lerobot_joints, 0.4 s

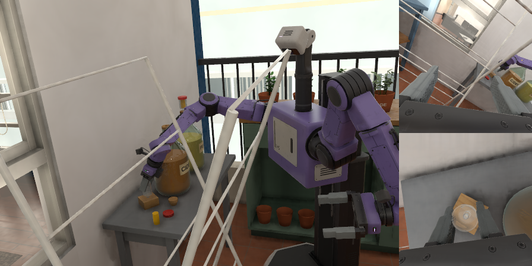R joints 106 29 56 76 61 76 64, 673 -239 92, 38 -26 -89, -57 -82 0, 39. L joints 164 25 -89 130 120 -136 90, 247 470 255, 89 -44 -12, -37 -85 39, 94. Torso joints 528. Base. Camera 713 1194 780, -20 -93 -32, -97 23 -9
{"right_j1.pos": 106.3, "right_j2.pos": 28.6, "right_j3.pos": 56.4, "right_j4.pos": 75.7, "right_j5.pos": 60.8, "right_j6.pos": 76.2, "right_j7.pos": 63.6, "right_grip.pos": 41, "left_j1.pos": 163.7, "left_j2.pos": 25.3, "left_j3.pos": -89.2, "left_j4.pos": 130.2, "left_j5.pos": 120.4, "left_j6.pos": -136.5, "left_j7.pos": 90.1, "left_grip.pos": 100, "t1.pos": 527.8, "forward.pos": 0.0, "left.pos": 0.0, "turn_left.pos": 0.0}

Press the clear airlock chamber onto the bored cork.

{"right_j1.pos": 109.8, "right_j2.pos": 29.4, "right_j3.pos": 56.7, "right_j4.pos": 76.8, "right_j5.pos": 62.1, "right_j6.pos": 78.8, "right_j7.pos": 60.6, "right_grip.pos": 31, "left_j1.pos": 163.7, "left_j2.pos": 25.3, "left_j3.pos": -89.3, "left_j4.pos": 130.2, "left_j5.pos": 120.4, "left_j6.pos": -136.5, "left_j7.pos": 90.1, "left_grip.pos": 100, "t1.pos": 527.9, "forward.pos": 0.3, "left.pos": 0.0, "turn_left.pos": 0.0}
